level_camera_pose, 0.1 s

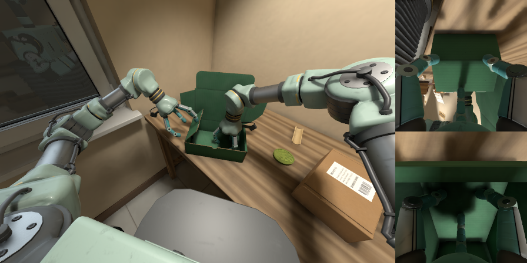R 138 478 411, -1 100 -1, -66 -1 -75, 62, tips 0 -40 147, 34 20 147, -33 19 146. L -52 383 433, 62 78 -12, -22 31 92, 94, tips 0 54 146, 47 -27 146, -50 -29 146. Base. Camera 496, 0 70 71, 100 0 0
R535619353499600499434499425062t500500500i500500500m500500500 L487596358562578488478531592094t500500500i500500500m500500500 B500500500

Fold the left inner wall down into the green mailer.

R535621352499600499434498425065t500498501i502504501m501500499 L492601357552585490475527593103t500503500i503498500m494497500
